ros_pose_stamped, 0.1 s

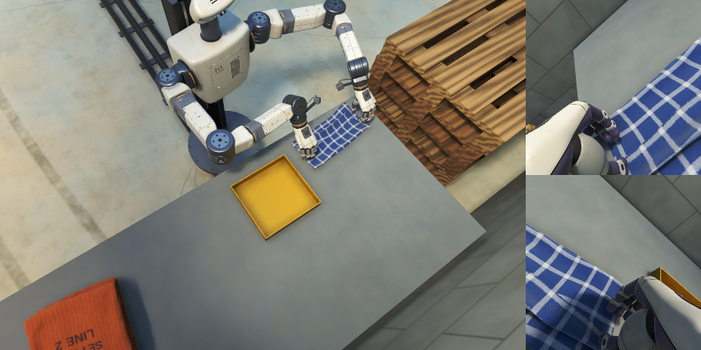R 546 57 832, -4 0 -100, 99 -15 -4, 30, tips 15 24 124, 21 69 125, 4 69 125, -12 70 121, -27 72 109. L 585 343 831, -3 1 -100, -99 14 3, 30, tips 15 -24 124, 21 -69 125, 4 -70 125, -12 -70 121, -27 -72 109. Base. Camera 881 -526 2006, -28 29 -91, 68 73 2
right_pose: {position: {x: 0.5457, y: 0.0574, z: 0.8315}, orientation: {x: -0.758, y: -0.652, z: 0.013, w: 0.012}}
right_gripper: {position: 0.0296}
right_thumb: {thumb_x: 0.0148, thumb_y: 0.0244, thumb_z: 0.1242}
right_index: {index_x: 0.0208, index_y: 0.0689, index_z: 0.1254}
right_middle: {middle_x: 0.0041, middle_y: 0.0691, middle_z: 0.1250}
right_ring: {ring_x: -0.0120, ring_y: 0.0701, ring_z: 0.1214}
right_little: {little_x: -0.0273, little_y: 0.0719, little_z: 0.1092}
left_pose: {position: {x: 0.5847, y: 0.3431, z: 0.8314}, orientation: {x: 0.654, y: -0.756, z: -0.012, w: 0.009}}
left_gripper: {position: 0.0299}
left_thumb: {thumb_x: 0.0146, thumb_y: -0.0244, thumb_z: 0.1242}
left_index: {index_x: 0.0209, index_y: -0.0689, index_z: 0.1251}
left_middle: {middle_x: 0.0040, middle_y: -0.0696, middle_z: 0.1251}
left_ring: {ring_x: -0.0121, ring_y: -0.0703, ring_z: 0.1215}
left_little: {little_x: -0.0274, little_y: -0.0719, little_z: 0.1091}
base: {forward: 0.0000, left: 0.0000, turn_left: 0.000}

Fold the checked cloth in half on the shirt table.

right_pose: {position: {x: 0.5490, y: 0.0573, z: 0.8295}, orientation: {x: -0.758, y: -0.652, z: 0.009, w: 0.011}}
right_gripper: {position: 0.0301}
right_thumb: {thumb_x: 0.0146, thumb_y: 0.0242, thumb_z: 0.1243}
right_index: {index_x: 0.0208, index_y: 0.0691, index_z: 0.1255}
right_middle: {middle_x: 0.0042, middle_y: 0.0698, middle_z: 0.1254}
right_ring: {ring_x: -0.0120, ring_y: 0.0700, ring_z: 0.1214}
right_little: {little_x: -0.0274, little_y: 0.0723, little_z: 0.1092}
left_pose: {position: {x: 0.5869, y: 0.3427, z: 0.8284}, orientation: {x: 0.654, y: -0.756, z: -0.012, w: 0.009}}
left_gripper: {position: 0.0300}
left_thumb: {thumb_x: 0.0145, thumb_y: -0.0243, thumb_z: 0.1243}
left_index: {index_x: 0.0209, index_y: -0.0692, index_z: 0.1249}
left_middle: {middle_x: 0.0039, middle_y: -0.0696, middle_z: 0.1259}
left_ring: {ring_x: -0.0121, ring_y: -0.0702, ring_z: 0.1215}
left_little: {little_x: -0.0275, little_y: -0.0717, little_z: 0.1091}
